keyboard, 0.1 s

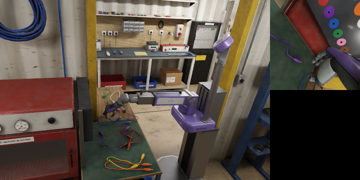R -142 974 1410, -9 94 33, -96 0 -28, 31, tips 15 24 122, 24 70 123, 7 71 123, -8 31 78, -18 32 70. Base. Camera 1157, 3 45 89, 100 -8 0

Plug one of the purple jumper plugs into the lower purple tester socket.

> x1 B 11 16 0.1
